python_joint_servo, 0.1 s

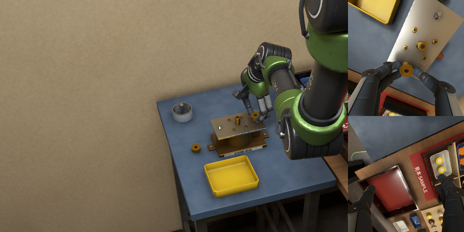R joints -27 51 30 19 -116 30, 586 71 195, 0 0 -100, 100 0 0, 126, tips 0 -75 146, 12 74 147, -12 74 147. L joints 8 14 75 -23 -57 -140, 594 325 96, -2 -2 -100, 76 64 -3, 22, tips 0 23 145, 12 -17 147, -12 -15 146. Torso joints 833. Base. Camera -458 370 965, 76 15 -63, 10 -99 -11
right.servo_j([-0.469, 0.882, 0.518, 0.328, -2.020, 0.518])
right.gripper.move(0.126)
right.move_thumb(0.000, -0.075, 0.146)
right.move_index(0.012, 0.074, 0.147)
right.move_middle(-0.012, 0.074, 0.147)
left.servo_j([0.136, 0.239, 1.306, -0.403, -0.993, -2.449])
left.gripper.move(0.022)
left.move_thumb(0.000, 0.023, 0.145)
left.move_index(0.012, -0.017, 0.147)
left.move_middle(-0.012, -0.015, 0.146)
torso.move(0.833)
base.move(0.000, 0.000, 0.000)

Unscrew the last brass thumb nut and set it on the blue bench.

right.servo_j([-0.470, 0.879, 0.524, 0.328, -2.023, 0.519])
left.servo_j([0.083, 0.326, 1.184, -0.655, -1.300, -1.815])
left.gripper.move(0.005)
left.move_thumb(0.000, 0.007, 0.139)
left.move_index(0.012, -0.005, 0.142)
left.move_middle(-0.012, -0.005, 0.142)
